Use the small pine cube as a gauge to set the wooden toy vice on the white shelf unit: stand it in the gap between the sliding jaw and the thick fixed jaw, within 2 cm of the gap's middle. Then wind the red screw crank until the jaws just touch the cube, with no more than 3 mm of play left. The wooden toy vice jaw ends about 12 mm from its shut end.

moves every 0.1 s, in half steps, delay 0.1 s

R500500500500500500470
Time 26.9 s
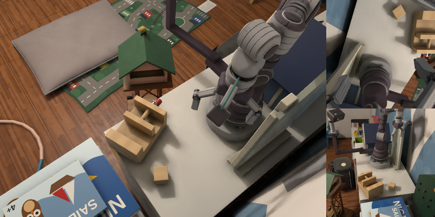C561 R527608308495600497404496527092e558576343

R487508499500496500500
R467520500497492500500
R439536499494484500500
R415550499490476499500
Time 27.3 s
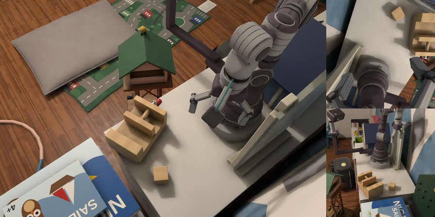C561 R522610307495600495403496523075e555576343

R402564498487470499500
R399574498482468500500
R406582499477468498500e409522526
R419586497470468497500
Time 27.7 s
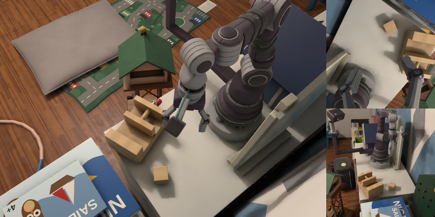C561 R506622307498599486400499506062e542578344

R435592495464472498500
R453598493460476496500
R471608490457484497500
R487618488456490498500
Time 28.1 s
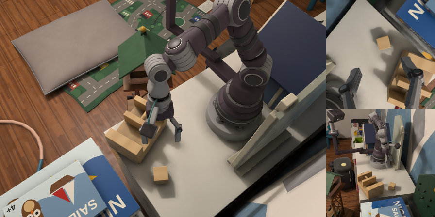C561 R497639306505594466400502491062e528585353

R498622487456498498500e450556552
R504622487456502498500e454556536
R507608490462504498500e460552521
R507588493472504499500e467546510
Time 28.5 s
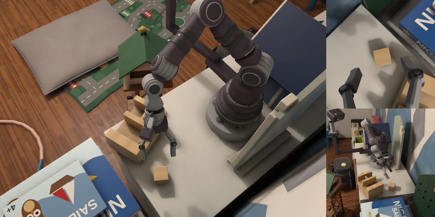C561 R496660304506583444401500489062e520594360

R505558497482504500500e476534506
R503532500
hold
hold
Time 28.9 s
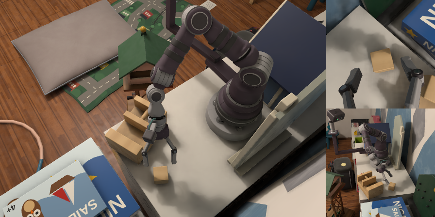C561 R497667304506578437400500491062e517599361

hold
hold
R502518489
R504534477
R504548469
